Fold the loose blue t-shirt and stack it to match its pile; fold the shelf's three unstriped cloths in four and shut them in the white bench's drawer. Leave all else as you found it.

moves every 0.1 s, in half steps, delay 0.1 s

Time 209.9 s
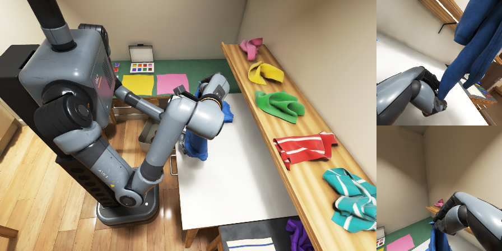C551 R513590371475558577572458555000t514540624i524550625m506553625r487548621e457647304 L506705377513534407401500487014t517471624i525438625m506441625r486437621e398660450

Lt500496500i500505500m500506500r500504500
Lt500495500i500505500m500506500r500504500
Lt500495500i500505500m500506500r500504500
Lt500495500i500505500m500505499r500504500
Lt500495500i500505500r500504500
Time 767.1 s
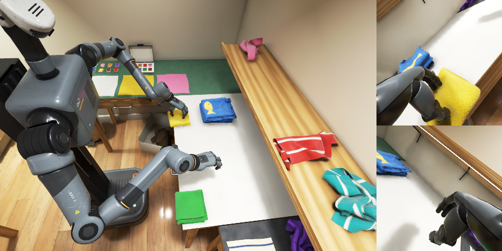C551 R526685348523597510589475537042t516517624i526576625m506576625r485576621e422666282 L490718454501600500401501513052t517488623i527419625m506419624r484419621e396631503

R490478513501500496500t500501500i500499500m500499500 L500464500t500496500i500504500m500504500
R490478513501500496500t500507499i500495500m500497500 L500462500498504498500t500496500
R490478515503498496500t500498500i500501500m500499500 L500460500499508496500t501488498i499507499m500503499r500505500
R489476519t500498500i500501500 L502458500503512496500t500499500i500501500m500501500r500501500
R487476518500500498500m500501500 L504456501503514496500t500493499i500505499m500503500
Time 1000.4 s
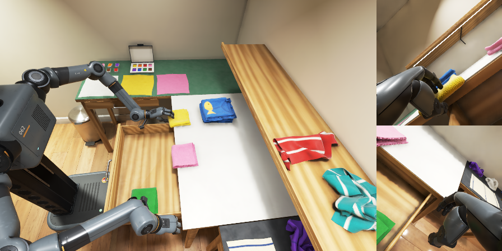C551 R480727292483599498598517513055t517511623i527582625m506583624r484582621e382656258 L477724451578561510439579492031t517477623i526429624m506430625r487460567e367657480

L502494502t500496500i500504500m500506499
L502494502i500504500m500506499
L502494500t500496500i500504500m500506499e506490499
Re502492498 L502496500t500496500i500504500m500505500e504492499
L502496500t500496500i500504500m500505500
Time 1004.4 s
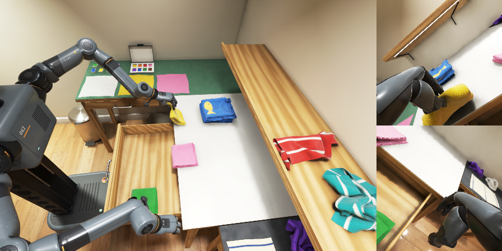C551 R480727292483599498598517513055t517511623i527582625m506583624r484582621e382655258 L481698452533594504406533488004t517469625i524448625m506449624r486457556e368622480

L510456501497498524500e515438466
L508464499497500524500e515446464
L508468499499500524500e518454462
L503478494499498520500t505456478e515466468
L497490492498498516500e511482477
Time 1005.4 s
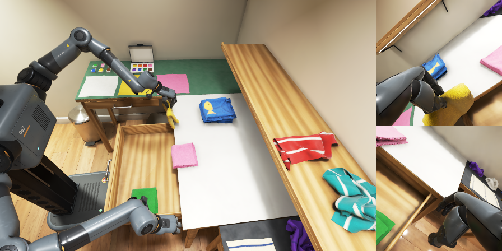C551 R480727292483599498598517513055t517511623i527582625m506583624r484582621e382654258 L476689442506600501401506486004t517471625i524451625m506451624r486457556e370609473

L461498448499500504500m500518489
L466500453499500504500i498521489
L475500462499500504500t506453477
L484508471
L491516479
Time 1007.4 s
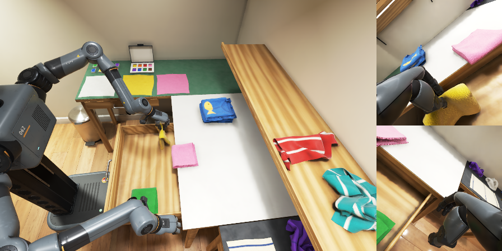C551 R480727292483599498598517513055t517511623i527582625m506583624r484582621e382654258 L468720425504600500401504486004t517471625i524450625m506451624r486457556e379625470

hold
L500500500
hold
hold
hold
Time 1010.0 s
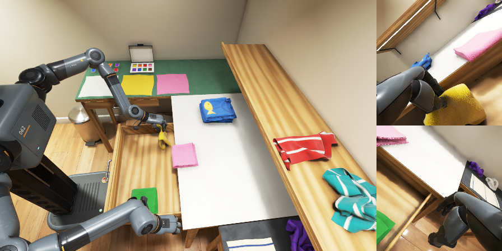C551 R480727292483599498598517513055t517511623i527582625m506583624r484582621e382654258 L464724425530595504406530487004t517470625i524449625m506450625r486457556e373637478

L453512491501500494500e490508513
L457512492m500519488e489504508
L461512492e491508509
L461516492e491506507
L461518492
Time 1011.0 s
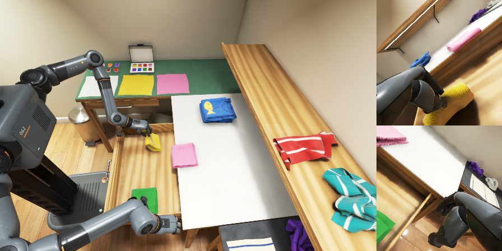C551 R480727292483599498598517513055t517511623i527582625m506583624r484582621e382655258 L441732421532595504406532487004t517470625i524449625m506450625r486457556e368643482

L470526496499500506500e503508496
L475526494499500506500e502506498
L477526495499502508500
L477526495499500508500
L478528497499500508500
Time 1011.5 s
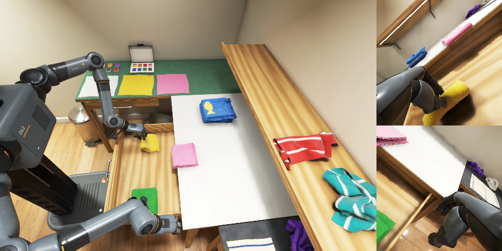C551 R480727292483599498598517513055t517511623i527582625m506583624r484582621e382654258 L434740420525597503404526487004t517470625i524449625m506450625r486457556e369645481

L480526499499500508500
L484524500499500508500
L484524498499500508500
L486522498499500508500
L488520498499500508500
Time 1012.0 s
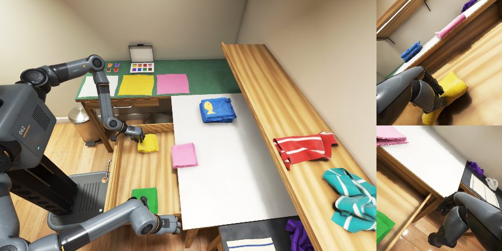C551 R480727292483599498598517513055t517511623i527582625m506583624r484582621e382654258 L428747419518598502403518487004t517470625i524449625m506450624r486457556e369648481

L490518499499500506500
L490516499499500506500e507500495
L494510499
hold
hold
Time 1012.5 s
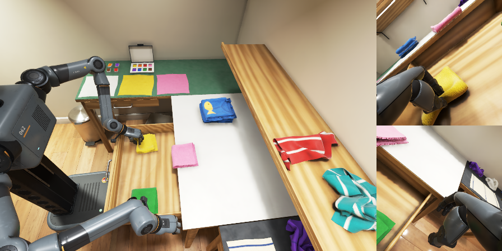C551 R480727292483599498598517513055t517511623i527582625m506583624r484582621e382655258 L426751419514599501402514487004t517470625i524450625m506451624r486457556e370649480

hold
Lt504461483i499515493m500512492r500500501
L498500500t501486495i501493500m500491499r500501505
L498500500502500502500t499512499i502476501m500476501r500502508
L498500500t499521499i503473500m500473501r500500507
L498498500t499525499i502477498m500474500r500501505
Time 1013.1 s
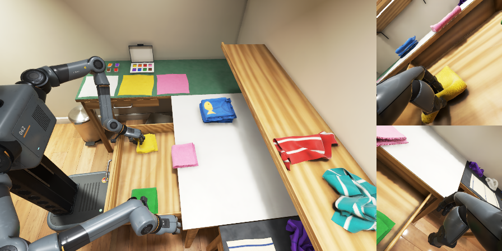C551 R480727292483599498598517513055t517511623i527582625m506583624r484582621e382655258 L426751419513599502402513487030t517477624i526430626m506431625r487459563e370649479

Lt500514499i501486498m500486499r500501503
L496500501500500502500t500503499i501494499
L496500499t500499500m500499500
L496498499m500501501
L496498499
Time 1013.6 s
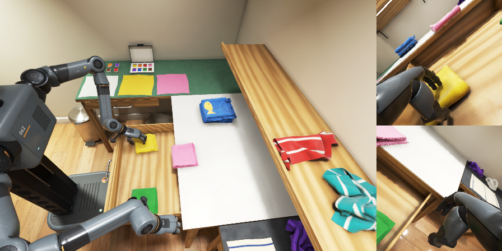C551 R480727292483599498598517513055t517511623i527582625m506583624r484582621e382655258 L425751418512599502402512487056t517490623i527417624m506417624r487460566e370649480

L496498499
L494496499500500502500
L496496501
L498496502
L498494500
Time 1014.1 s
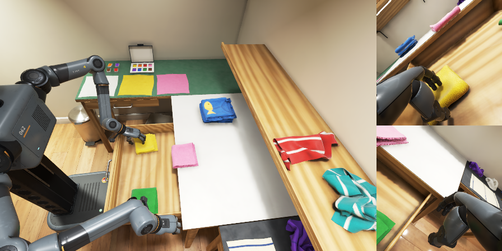C551 R480727292483599498598517513055t517511623i527582625m506583624r484582621e382655258 L424750419511599502401511487056t517490623i527417624m506418625r487460566e369648480

L498488500
L500482500500500498500
L500476498501500496500
L500470498501500496500
L500468500501500496500
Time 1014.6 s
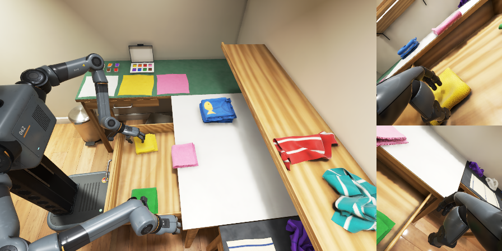C551 R480727292483599498598517513055t517511623i527582625m506583624r484582621e382655258 L424744418513599502402513487056t517490623i527417624m506418625r487460566e368645482

L500468500501500494500e495482505
L508468499501500490500e497484504
L514466498502500488500e500490500
L521464497502500486500e500492500
L529460496502500486500e502492498
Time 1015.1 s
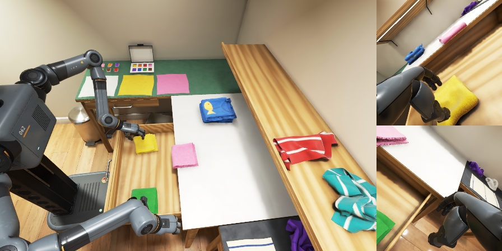C551 R480727292483599498598517513055t517511623i527582625m506583624r484582621e382654258 L427735418522597504403523487056t517490623i527417624m506418625r487460566e367642483

L533458495502500486500e505490497
L533458495502500488500e507488497
L523474497501500492500e505490497
L508492499
hold
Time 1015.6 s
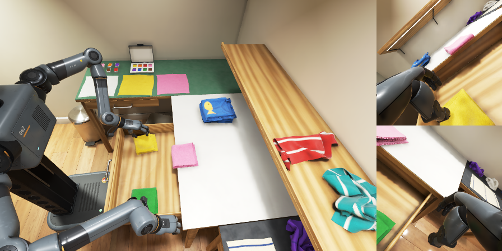C551 R480727292483599498598517513055t517511623i527582625m506583624r484582621e382654258 L434727417531595505406531488056t517490623i527417624m506418625r487460566e368639482

hold
R491496509
R481492520
R474488527
R469488530
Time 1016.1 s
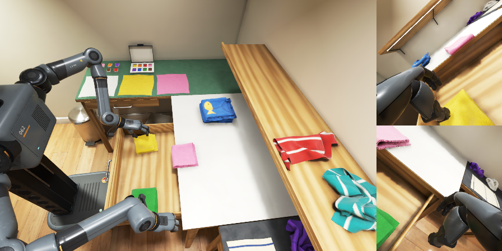C551 R477725296483599498598517513055t517511623i527582625m506583624r484582621e380653257 L434727417531595505406531488056t517490623i527417624m506418625r487460566e368639482

R465490531500498500500
R465492533
R462494537500500500500
R458496537
R456496538500500498500
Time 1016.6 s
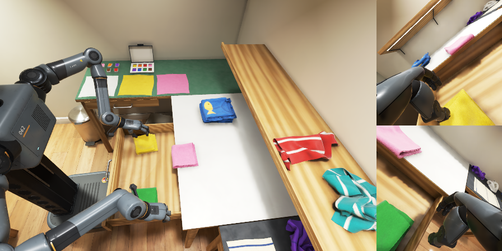C551 R466723305484599498598516513055t517511623i527582625m506583624r484582621e376651254 L434727417531595505406531488056t517490623i527417624m506418625r487460566e368639482

R456498540
R456502538
R456506538500500500500
R456508536
R457512534
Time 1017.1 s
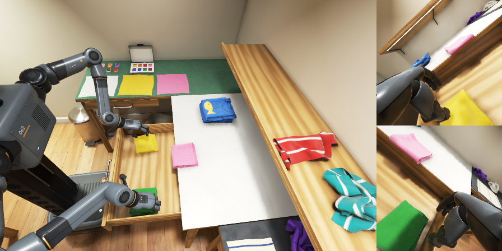C551 R454724316485599498598515513055t517511623i527582625m506583624r484582621e373652252 L434727417531595505406531488056t517490623i527417624m506418625r487460566e368639482

R459514533
R459516531500500500500
R464518529
R466518525
R471516520500500498500
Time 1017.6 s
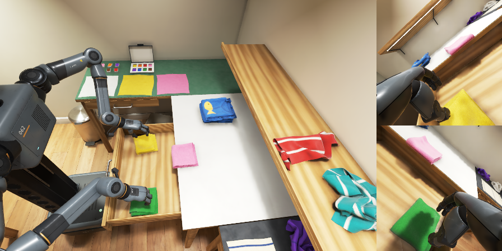C551 R443729324485599498598515513055t517511623i527582625m506583624r484582621e371656252 L434727417531595505406531488056t517490623i527417624m506418625r487460566e368639482

R477514517
R486510510
R495502503
hold
hold
R500500500
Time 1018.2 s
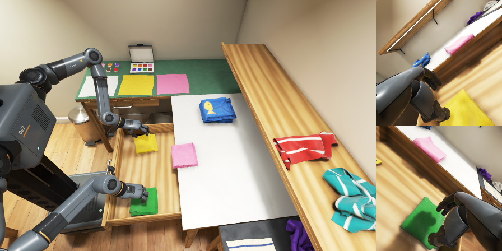C551 R440730326486599498598514513055t517511623i527582625m506583624r484582621e371658252 L434727417531595505406531488056t517490623i527417624m506418625r487460566e368639482

Rt500498500i500504500m500501500r500499500
Rt500490501i501511501m500507501r501485495
Rt500482500i502519500m500516501r503464477
Rt500480498i502518498m500521500r503461459
Rt500486497m500517499r501474456
Rt500492498i500505498m500510499
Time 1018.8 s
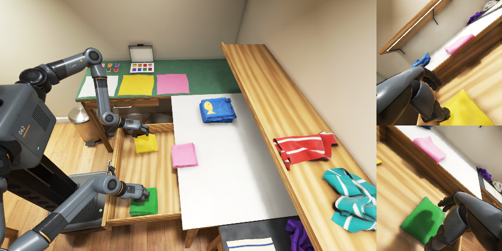C551 R440731326486599498598514513095t517491623i529602625m506603625r487541582e371658252 L434727417531595505406531488056t517490623i527417624m506418625r487460566e368639482

hold
Rr500500494
Rt500510502i500499500m500497500r500501496
R498502500t500512502i499493500m500492500
R494506499t500512502i499490500m500488500
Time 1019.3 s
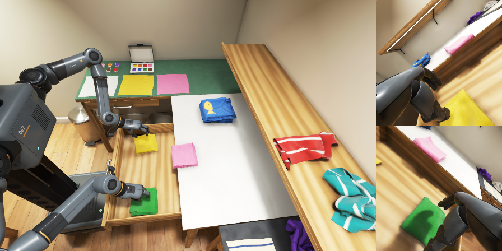C551 R440731326486599498598514513090t517494623i528599626m506604625r487540567e371658252 L434727417531595505406531488056t517490623i527417624m506418625r487460566e368639482

R492510499t500511500i499492499m500488500
R492510499t500511500i499492499m500488500
R492510499t500510500i499490500m500488500
R492510499t500510500i499489500m500488500
R490512499t500510500i499489500m500488500
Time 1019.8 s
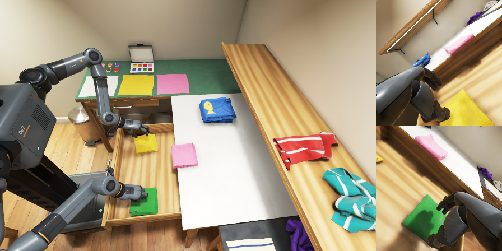C551 R438733326486599498598514513057t517510624i527583625m506584625r487540567e369659252 L434727417531595505406531488056t517490623i527417624m506418625r487460566e368639482

R490514499t500509500i500496500m500490500
R492514499t500502500i500495500m500495500e500496498
R492514499t500502500m500497500e502498500
R492514499t500499500i500498500e496506499
R492516499t501510498i500495499m500494499r500500498
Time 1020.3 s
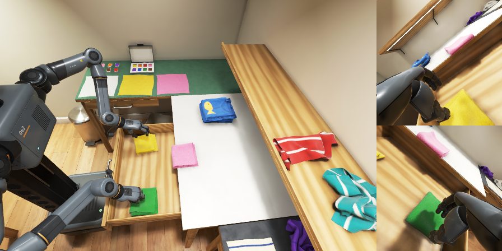C551 R436737326486599498598514513041t517517624i526575625m506575625r487540567e369659251 L434727417531595505406531488056t517490623i527417624m506418625r487460566e368639482

R494516499t500502500i500499500m500499500r500500499
R496518499t500508499i500496499m500496499
R498518500t499498500i500501500m500502500r500500501
R498516500
R498514500
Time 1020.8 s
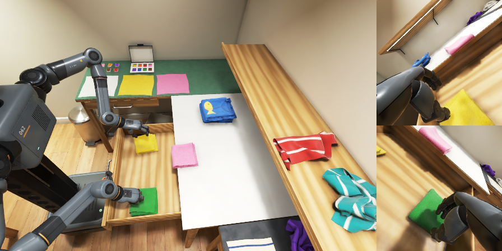C551 R434742325486599498598514513035t517522623i526573624m506573624r487540566e368662252 L434727417531595505406531488056t517490623i527417624m506418625r487460566e368639482

R500516500
R500516500
R500516500502500498500
R500514500
R498512500
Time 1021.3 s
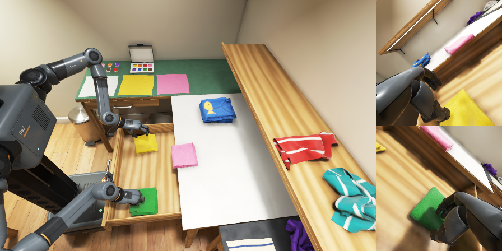C551 R435746325487599499598513513037t516520623i526574624m506574624r487540567e367665252 L434727417531595505406531488056t517490623i527417624m506418625r487460566e368639482

R498512500
R500512500
R500510500
R500510500
R500506500500500498500
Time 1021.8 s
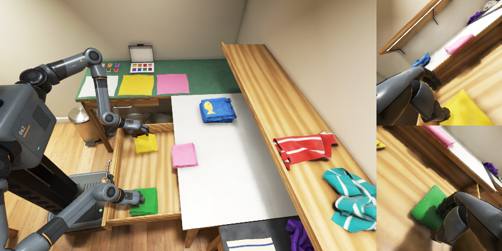C551 R434749325487599499598513513037t516520623i526574624m506574624r487540567e367667253 L434727417531595505406531488056t517490623i527417624m506418625r487460566e368639482

hold
hold
hold
R498504500
R496506501
R494508501500500498500
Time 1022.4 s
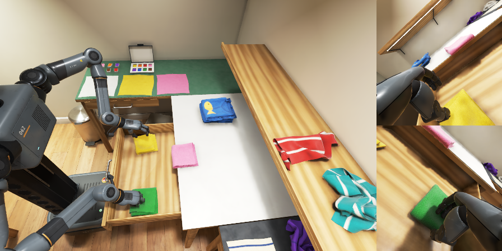C551 R434750325488599499598512513037t516520623i526574624m506574624r487540567e366668253 L434727417531595505406531488056t517490623i527417624m506418625r487460566e368639482

R494508499
R496506499498500498500
R496504499
hold
hold
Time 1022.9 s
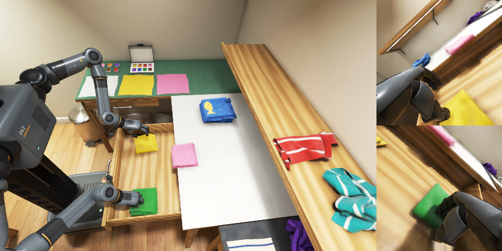C551 R433752325489599498599511513037t516520623i526574624m506574624r487540567e365669253 L434727417531595505406531488056t517490623i527417624m506418625r487460566e368639482

R500502500
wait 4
Ri500501500
Rm500500501
hold
hold
R502502502500500498500i500500501
R506502503
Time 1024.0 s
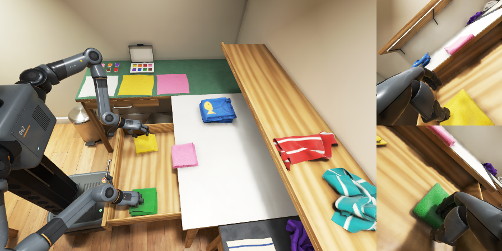C551 R433752325490599498599510513037t517520623i526574625m506574625r487540567e365669253 L434727417531595505406531488056t517490623i527417624m506418625r487460566e368639482

R512502504500500498500m500501500
R516502504
R516502504501500496500
R515502506m500501500
R517502506501500496500i500501499
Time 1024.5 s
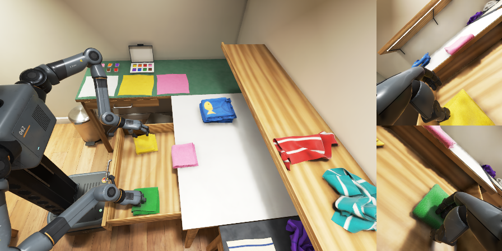C551 R437753327492600499599508513037t516520623i526574625m506574625r487540567e367671255 L434727417531595505406531488056t517490623i527417624m506418625r487460566e368639482

R519502507501500496500
R519502507501500496500
R521502507503500494500m500501500
R521502507
R521502505501500496500
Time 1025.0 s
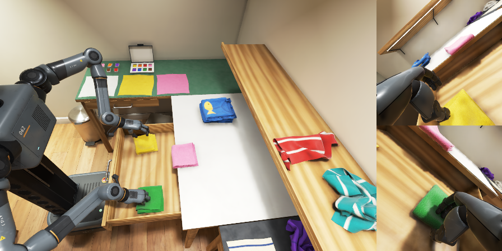C551 R443753329496600500599503513037t516520623i526574624m506574625r487540567e368674257 L434727417531595505406531488056t517490623i527417624m506418625r487460566e368639482

R523502507501500494500m500501500
R523502507501500494500
R523502507501500494500
R525502510501500494500i500501501
R525502508501500494500
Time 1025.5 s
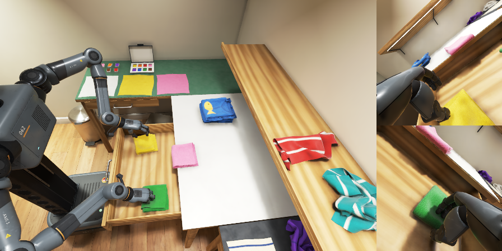C551 R449753331502600501599498514037t516520623i526574624m506574624r487540567e370677260 L434727417531595505406531488056t517490623i527417624m506418625r487460566e368639482

R523502507501500494500
R523500507501500492500m500501500
R523500507501500492500
R523502509501500492500m500501500
R523502507501500492500
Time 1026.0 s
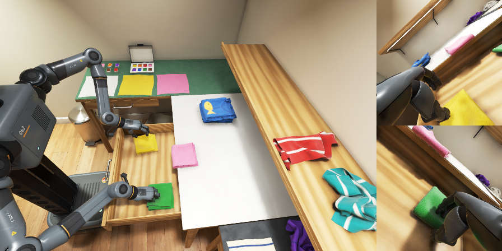C551 R456754333509600502599491514037t516520623i526574625m506574624r487540567e372680263 L434727417531595505406531488056t517490623i527417624m506418625r487460566e368639482

R521500507501500494500
R521500507501500494500
R521502507501500492500i500500499
R519500507501500492500
R517500506501500494500m500500501
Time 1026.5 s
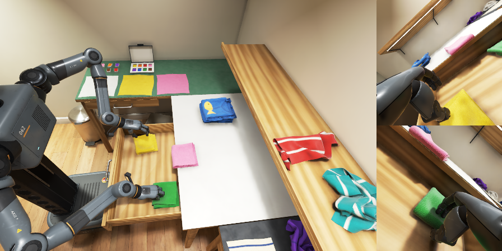C551 R462754335515599502598485513037t516520623i526574624m506575624r487540567e373683267 L434727417531595505406531488056t517490623i527417624m506418625r487460566e368639482

R517500506501500494500
R518500505
R515500506501500496500
R513500506501500494500
R512500504
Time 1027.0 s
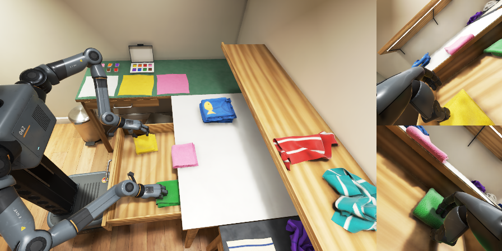C551 R467754337520598503597480513037t516520623i526574624m506574625r487540567e374686269 L434727417531595505406531488056t517490623i527417624m506418625r487460566e368639482

R508502501500500498500
R504500503500500498500
hold
Rm500500499
hold
R500502500
R500504500500500498500
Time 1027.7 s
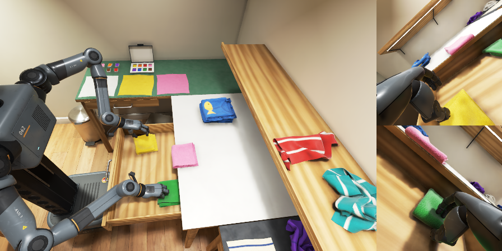C551 R468754337521598503597479513037t516520623i526574624m506574624r487540567e374686270 L434727417531595505406531488056t517490623i527417624m506418625r487460566e368639482

R498504500501500496500
R498504498501500496500
R500504498499500496500m500500501
hold
Ri500500501
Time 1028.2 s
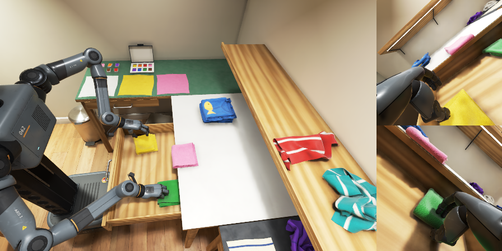C551 R468755337524597503596476513037t516520623i526574624m506574625r487540567e373688271 L434727417531595505406531488056t517490623i527417624m506418625r487460566e368639482

hold
hold
R504500501t500504501i500495500m500494500
R506500501502502500500i499494500
R508502501502502498500i499494500m500494500
R506502501t500505500i499494500m500494500
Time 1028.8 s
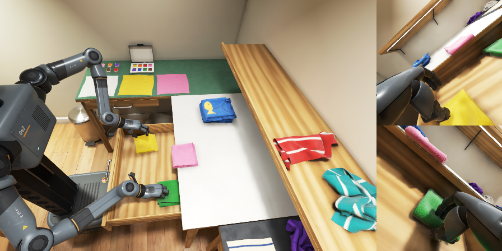C551 R469755338525597504596475512028t517523624i525569625m506569625r487540567e373688271 L434727417531595505406531488056t517490623i527417624m506418625r487460566e368639482

R504500501500500498500t500506500i499494500m500494500
R506498501i499493500m500494500
R506500501500500498500t500506499i499493499m500494499
R506500501t500506499i499492499m500494499
R504498501t500506499i499493499m500494499
